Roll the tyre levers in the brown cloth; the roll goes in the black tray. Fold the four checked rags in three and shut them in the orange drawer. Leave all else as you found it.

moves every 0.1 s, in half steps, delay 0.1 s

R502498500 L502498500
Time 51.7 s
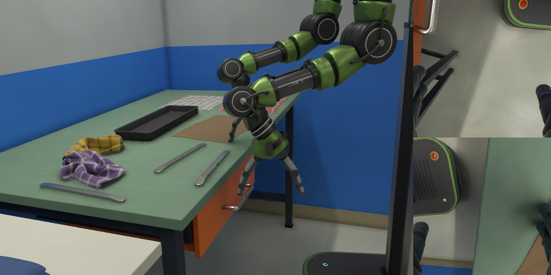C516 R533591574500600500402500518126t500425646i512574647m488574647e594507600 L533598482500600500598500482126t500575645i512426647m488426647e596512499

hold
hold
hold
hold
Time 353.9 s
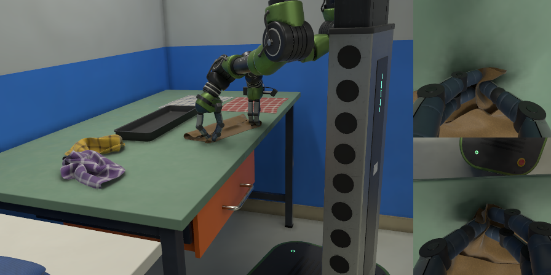C516 R542591626499600500467500406000t500497645i512515647m488510647e617512628 L497590581500600500406500465000t500505646i512492648m488486647e550510513

Rt500513492i500487495m500484494 Lt500488494i500512495m500511497
Ri500489496 Lt500484491i500515493m500514494
Lm500512495
hold
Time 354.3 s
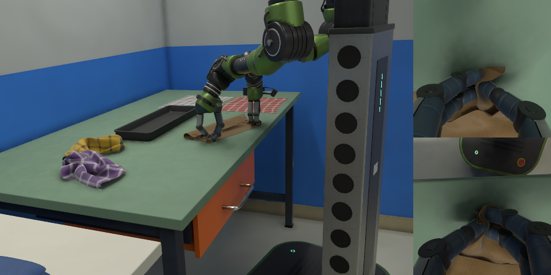C516 R542591626499600500467500406000t500497644i512512645m488508647e617512628 L497591581500600500406500465000t500504645i512492647m488489646e550510513

R504504502 Lt500485492i500515494
R504502502500500497500 L500502497
R502498503499500496500 L499498498496500498500
R502492506494500492500 L500492500494500495500
R500484507492498489500 L497484502491500492500
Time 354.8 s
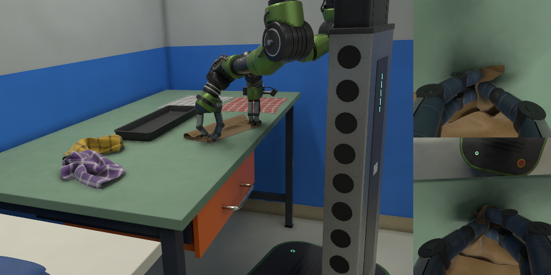C516 R542591626501600499467500406000t500497644i512512645m488508647e617512628 L497591581501600499406501465000t500504645i512491647m488490646e550510514

R493476510487498485500 L493478508488500487500
R489472513485500483500 L491474512484500485500
R488474514485500483500 L489476513483500483500
R488478514487500485500 L489480513485500486500
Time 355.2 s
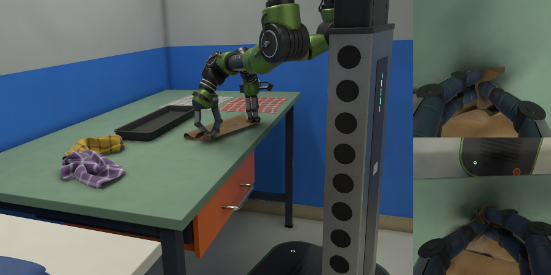C516 R541587627509599492467495406000t500497644i512511645m488508647e615513626 L496587582508599492407505465000t500504645i512491647m488490646e549511518

R490484510489500488500 L492484509489500488500
R495490506 L495488506492500493500
R498494501496500495500
hold
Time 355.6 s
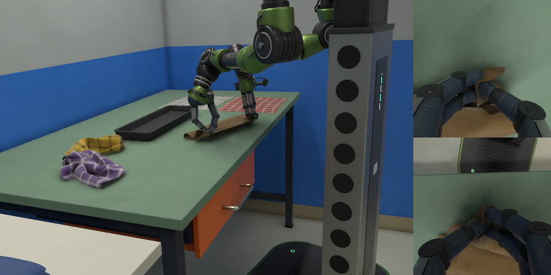C516 R539585629515598486467492406000t500497644i512511645m488508647e610513625 L495585584515598486407509464000t500504645i512491647m488490646e546512524

hold
L502500499
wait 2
R500500500 L500498500499500498500
R500498503499500498500 L498496501498500497500
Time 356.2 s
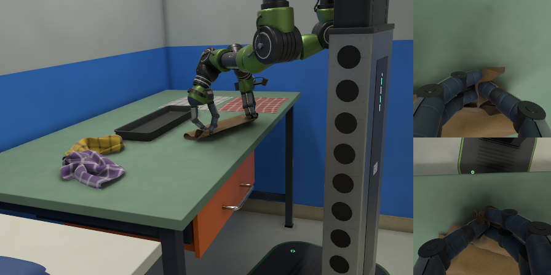C516 R539585629516598486467492406000t500497644i512511645m488508647e609513625 L495585584515598486407509464000t500504645i512491647m488490646e545513525

R495494506495498496500 L495494506495500496500
R491490512492498493500 L492490509492500493500
R483486517488498491500 L486486515489502488500
R478482521486498488500 L481482519487502485500
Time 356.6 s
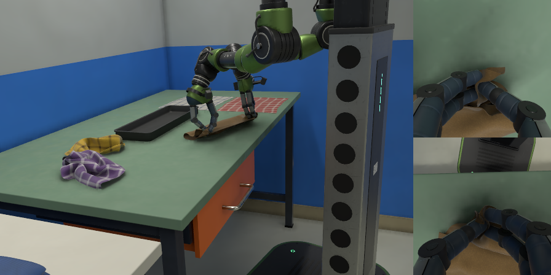C516 R539584630518597484467490406000t500497644i512511645m488508647e608513625 L494584585517597483407510464000t500504645i512491647m488490646e544513527

R475482523482498486500 L478482524484502482500
R472484526480498483500 L476484525481502481500
R473488527480498480500 L475488526480502480500
R473490527480498480500 L475492526480502480500
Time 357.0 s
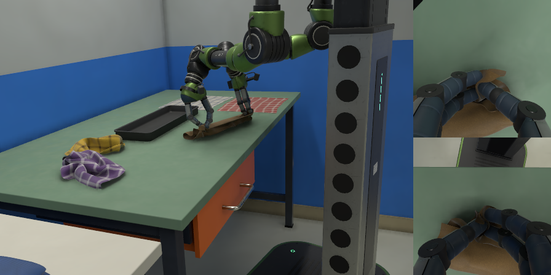C516 R534581634526593474467483407000t500497644i512511645m488508647e597513625 L491581588527593474408516464000t500504645i512492647m488490646e537513539

R475494526480498480500 L476494525482502479500
R475498526480498480500 L475498523482502479500
R473500527480498483500 L475500523482502479500
R473502527480498483500 L473504525480502480500
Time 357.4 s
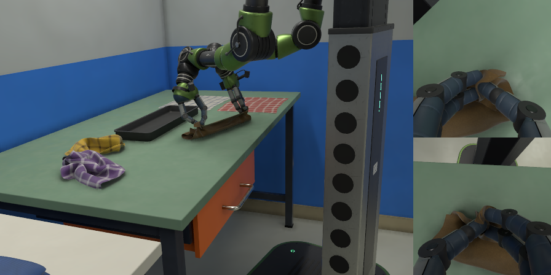C516 R530580637536586465466477409000t500497644i512511645m488508647e588512627 L487581592536586465410523463000t500503645i512492647m488490646e531512548

R475504526483498483500 L478504524483502480500
R479506523484498485500 L480504520485502483500
R483504517489498488500 L486502515489502488500
R489502513492498493500 L490500510492502493500
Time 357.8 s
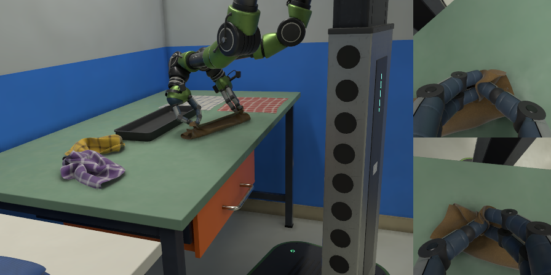C516 R526581642546577455464470412000t500497644i512511645m488508647e574508632 L483581596546577455413530461000t500503645i512492647m488490646e521508561

R495500506 L495500506496502495500
hold
L500498500500500500500
R500498500500500500500
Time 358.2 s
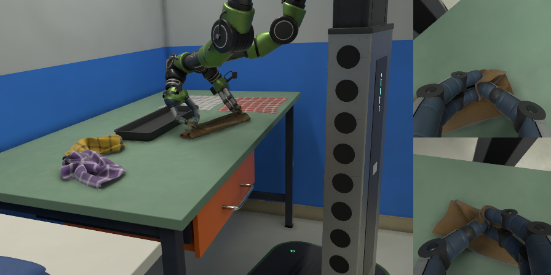C516 R525581643548575454464469412000t500497644i512511645m488508647e572507633 L482582597548574453413531461000t500503645i512492647m488490646e519506564

hold
hold
R501500502499500498500t500511494i500492497m500487494 L500500500500500500500t500487494i500514495m500508497
R501500502497500500500t500508496i500495498m500490495 L498500501499500498500t500490496i500511496m500506498
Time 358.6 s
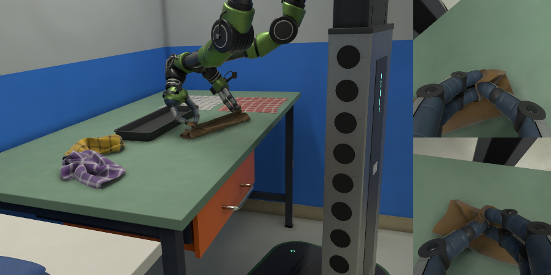C516 R525581643548575454464469412000t500497644i512511645m488508647e571507633 L482582597548574453413531461000t500503645i512492647m488490646e519507564

R498502504496498498500t500506497i500496499m500491496 L496502505496500495500t500492496i500509496m500505498
R495502506492498496500t500504498i500498499m500492497 L495502506495502494500t500494497i500508497m500504499
R492504509490498493500t500503499i500498500m500493498 L490504510495502489500t500495498m500503499
R488506511488498491500t500503499i500499500m500494498 L488504511493504488500i500507497m500502499
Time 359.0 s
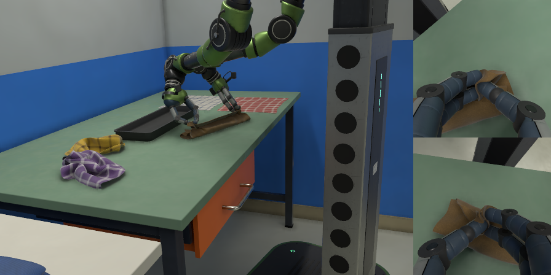C516 R524582643549573452464467413000t500497644i512512646m488508647e569506634 L481582597549572452414532461000t500504645i512491648m488490646e517505566

R487508512487496492500t500502499 L485506513492504486500t500496498i500506498
R487506512487496492500t500502499m500495498 L488504514492504486500m500502499
R489504513488496494500i500499500 L489504513493502488500t500497498
R492502509491498494500 L490502510493502490500t500497499
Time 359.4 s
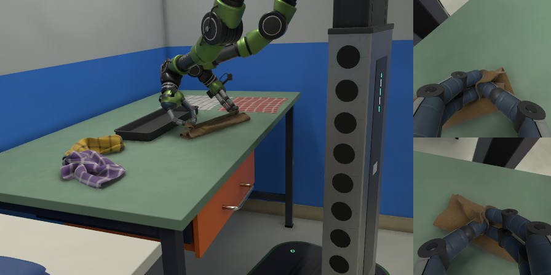C516 R522583645553567448463463415000t500496645i512512646m488508648e561502637 L479583599554566448416537461000t500504646i512491648m488489646e510500574

R495502506494498495500 L494500505495502494500m500502500
R498500504495498496500i500500499 L497500502i500505498
hold
Rt500501500 L500498500m500502499
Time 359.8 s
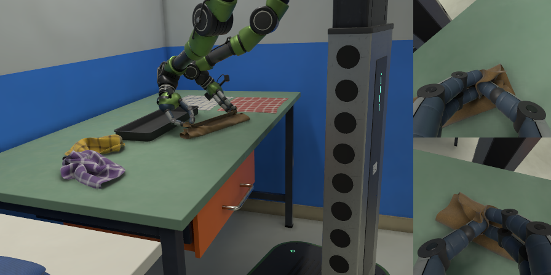C516 R521583647556562446463460416000t500496645i512513646m488508648e554497640 L478584601556561445417540460000t500505646i512492648m488489647e505494581

Ri500499500
Rm500496498
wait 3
Rt500503499m500495498 Lt500495498i500506498m500503499
Rt500507496i500495498m500491496 Lt500491495i500510496m500506497
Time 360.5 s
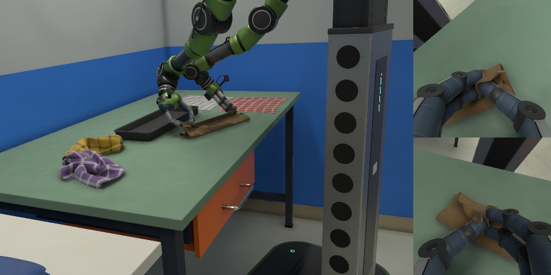C516 R521583647557562445463459416000t500496645i512513646m488508648e554497640 L477584601556562445417540461000t500504646i512492648m488489647e504493582

Rt500512494i500491497m500487495 Lt500486493i500514494m500510496
Rt500513493i500490496m500486494 Lt500485492i500515493m500512495
hold
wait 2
B504500500
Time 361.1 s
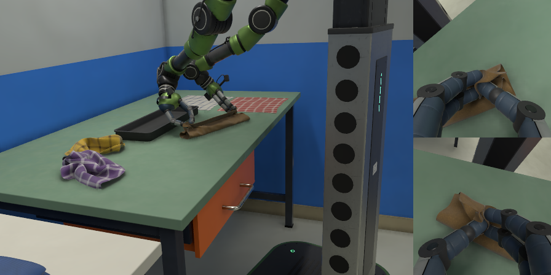C516 R521583647556562445463459416000t500497645i512511646m488508647e554497640 L478584601556562445417540461000t500503645i512492648m488490646e504493582

B513498500
R500500500 B523497500
B527496500
Lm500510496 B522497499
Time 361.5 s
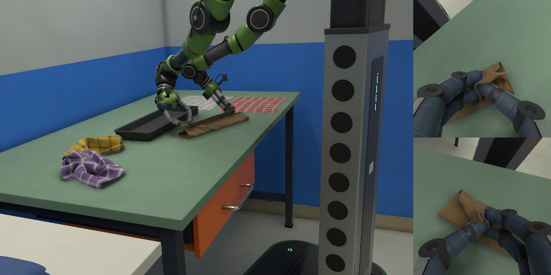C516 R518583649556562446463460416000t500497645i512511646m488508647e550497644 L475583604556562445417540461000t500503645i512492648m488490646e500493586

hold
hold
hold
hold
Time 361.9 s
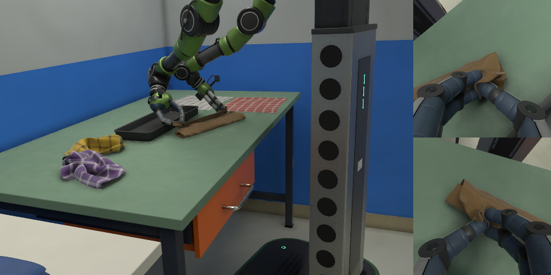C516 R512584655557561445463459417000t500497644i512511646m488508647e546497648 L469584610557561445418540460000t500503645i512492648m488490646e497494589

hold
hold
hold
hold
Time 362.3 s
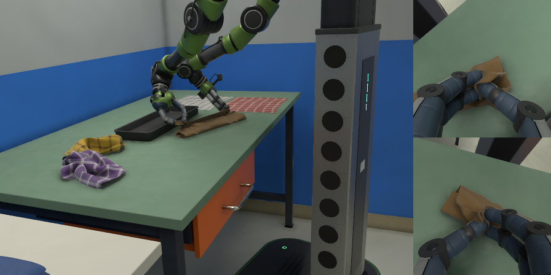C516 R514583654556562445463460416000t500497644i512511646m488508647e546496648 L470583608556562445417540461000t500503645i512492648m488491646e497493589

hold
hold
hold
hold
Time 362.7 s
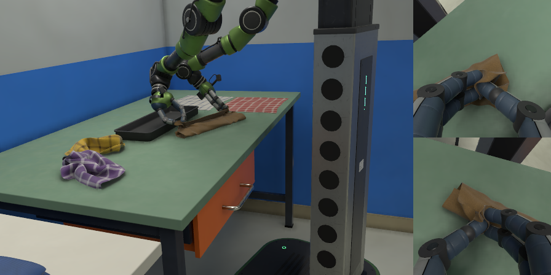C516 R513583654556562445463460416000t500497644i512511646m488508647e546497648 L470584609556562445417540461000t500503645i512492648m488491646e497494589

hold
R495500506498498501500 L495498504504502499500
R490500510495494504500t500504496i500496498m500493496 L490496510508506497500t500494496i500508496m500504498
R480502520493490510500t500492500i500503500m500504498 L480496520515510497500t500508499i500497498m500496500
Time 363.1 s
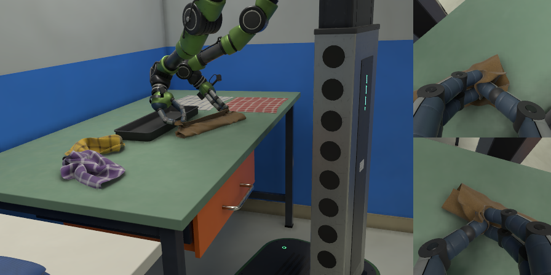C516 R513584654557562445463459416000t500497644i512511646m488508647e546496648 L470584609556562445417540461000t500503645i512492648m488491646e497493589

R473502527493488515500t500484501i500508501m500511499 L472494526519514496500t500516500i500490499m500491500
R475502526496488518500t500483502i500508501m500512500 L473494525522516496500t500517501i500489500m500490501
R478498521499488523500t500489501i500506501 L480492520524516499500t500511501m500493501
R488492511505486526500t500496500i500502500m500503500 L489488513525512507500t500504500i500496500
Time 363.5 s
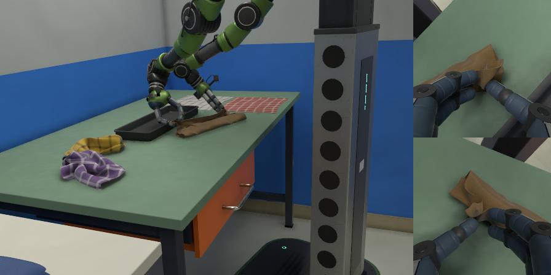C516 R509584658556563446471454416016t500484645i512517646m488516646e541493650 L466583613554565447416546471015t500517645i512484646m488484646e496493589

R497482502511486532500m500501500 L499482506527510513500i500499500m500499500
R504474495518488534500 L507476500529510516500
R509468488520490535500 L512474496530510517500
R512468486521490532500 L514474495529510519500
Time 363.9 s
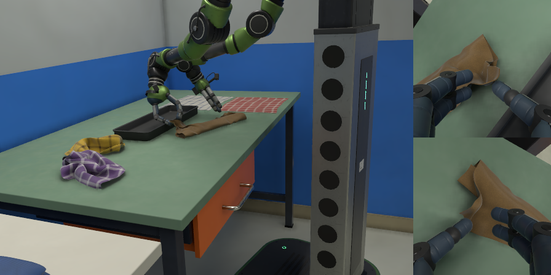C516 R507583660548574453485455412022t500480645i512519646m488519646e555502645 L464581615547575454412545483023t500520645i512481647m488481647e504501579

R512470486519490529500 L515476494526510518500
R511476484515492524500 L514480492522508516500
R511480487511494519500 L512486493519506513500
R507488490508496511500
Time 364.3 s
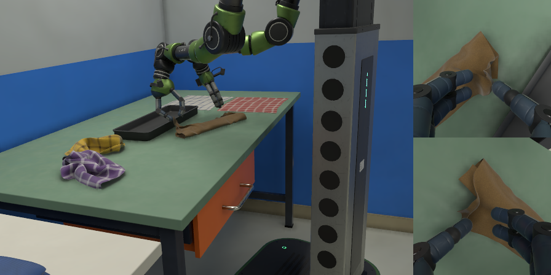C516 R508578658537586465497463407022t500480645i512519646m488519646e570509639 L466578614536586464407537495023t500520645i512481647m488481647e513508567

R504494495505498506500
L503498498501502502500
R502500499 L502498499
hold
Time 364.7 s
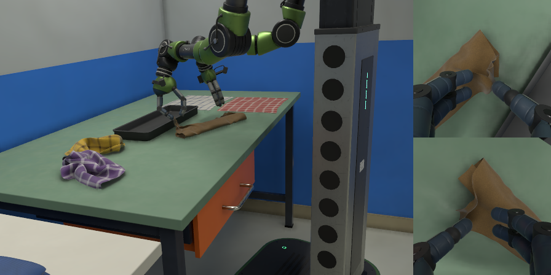C516 R509577657532589469501467406022t500480645i512519646m488519646e574510637 L467577614533589468406534498023t500520645i512481647m488481647e516510563

hold
hold
hold
R503498498
L502498499
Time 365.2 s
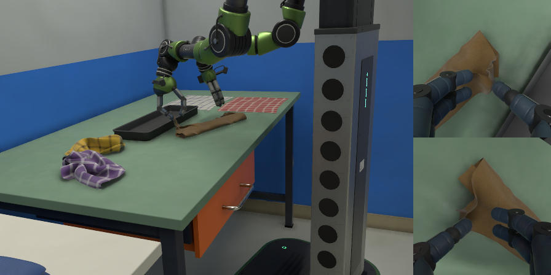C516 R509577657532589468501466406022t500480645i512519646m488519646e574510637 L467577614532589468406534498023t500520645i512481647m488481647e517510563

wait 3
R502498499501498502500t500491500i500509500m500509500 L504498499503502500500t500509500i500491500m500491500
R502498496501494504500t500482500i500518500m500518500 L506498498504504499500t500517500i500483500m500483500
R503500490502490509500t500476500i500524500m500524500 L510500497508508501500t500524500i500476500m500476500
R505500486501486512500t500481500i500519500m500519500 L515500497512514503500t500519500i500481500m500481500
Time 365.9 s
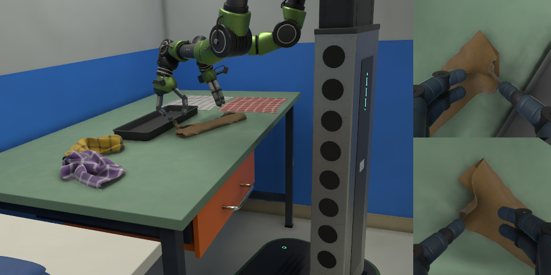C516 R509577657532590469503467406046t500468645i512531647m488531646e575511637 L467576614532589469406534500045t500532645i512470647m488470647e517510562

R507500480503480518500 L522502496516520505500t500511500
R509500476504474519500t500496500i500505500 L528500497521526505500
R510500473507470522500 L531500495522530506500
R510502473508468524500 L531500495523532508500
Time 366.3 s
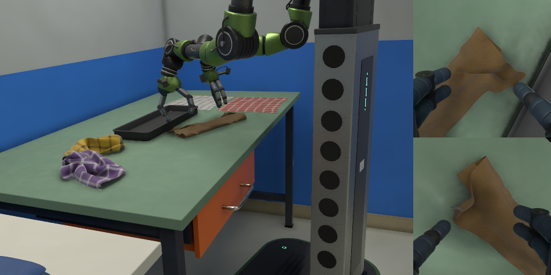C516 R510577653526593475519470407075t500453645i512545647m488545646e583512634 L471577613525593475406530517075t500547645i512455647m488455647e523512554

R509502471508468524500 L531502495523532508500
R509502471507468522500 L531502495523532508500
R509502471508468521500 L532504496522532509500
R509504471508466521500 L532504496522534509500
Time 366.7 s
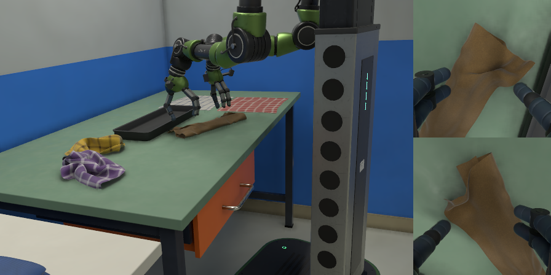C516 R511577649519597483537477410075t500453646i512546647m488546646e591513633 L475577613518597482409523534075t500547645i512455647m488455647e529513547

R509508471511466522500 L532508496520534510500
R510514470511466522500 L531514495521534512500
R512522469511466519500 L532522493519532513500
R512528469511468519500 L532528493519532513500
